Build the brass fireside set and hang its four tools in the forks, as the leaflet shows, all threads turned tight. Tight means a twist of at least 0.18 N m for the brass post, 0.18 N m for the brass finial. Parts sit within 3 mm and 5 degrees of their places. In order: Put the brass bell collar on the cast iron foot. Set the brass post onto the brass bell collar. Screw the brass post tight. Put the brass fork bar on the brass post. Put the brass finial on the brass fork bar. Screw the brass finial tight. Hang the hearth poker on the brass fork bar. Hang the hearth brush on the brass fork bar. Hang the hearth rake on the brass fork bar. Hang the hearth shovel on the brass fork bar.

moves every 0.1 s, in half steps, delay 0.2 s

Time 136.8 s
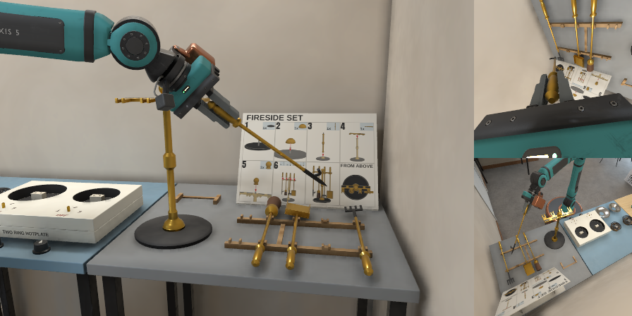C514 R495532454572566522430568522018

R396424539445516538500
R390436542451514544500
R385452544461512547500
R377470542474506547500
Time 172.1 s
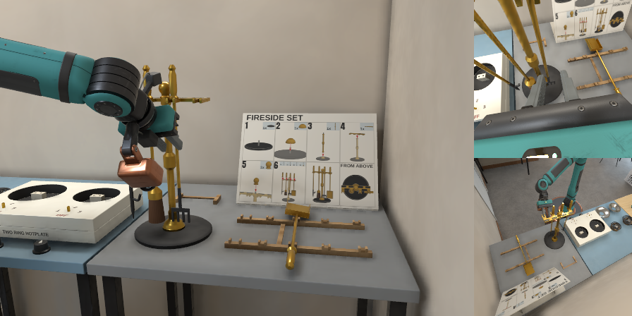C514 R464553469528562573596477482029

R551546444467428432500
R567546473467426432500
R584544505467424432500
R596542528469424433500
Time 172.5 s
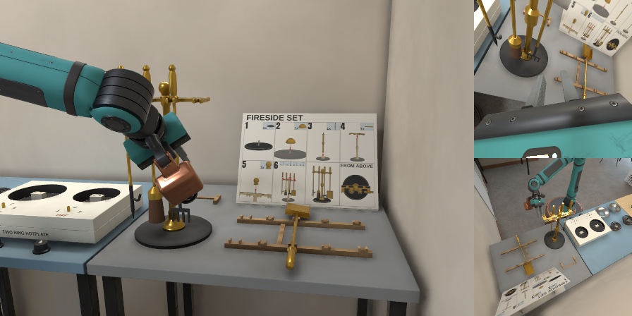C514 R472561458523566572577442528029

R605542546471422432500
R608542553471422432500
R606542552473422433500
R603540545473422433500
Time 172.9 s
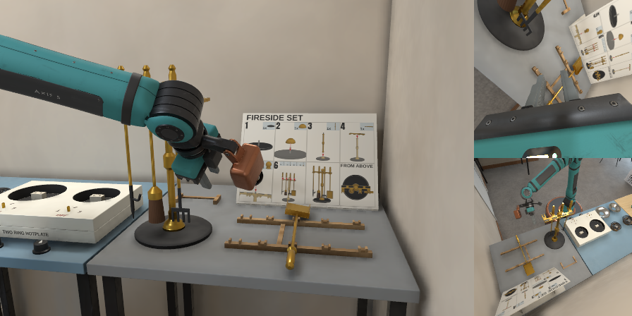C514 R490569464518571568526430567029

R600542539474420435500
R595542532476420436500
R589544524477418437500
R583544516479418438500
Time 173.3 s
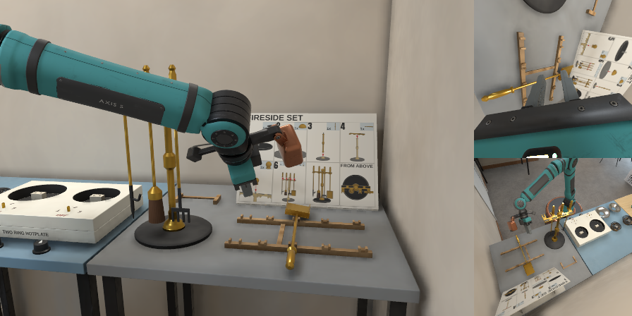C514 R509577472514576563463445575029

R579544509478418440500
R574542507481422444500
R563536505481430451500
R553528504485442460500
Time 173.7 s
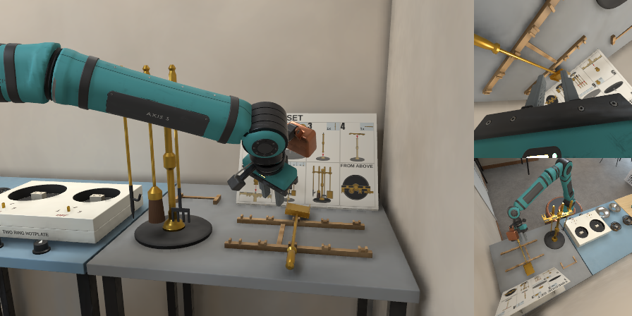C514 R523586474512580559416476549029

R538518501489458471500
R525512500493472480500
R512506500497484489500
R503500499
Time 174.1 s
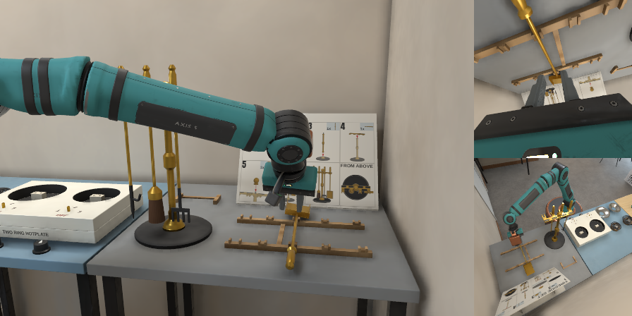C514 R532591475511582556403497523029

hold
hold
hold
R499504502
R499512506
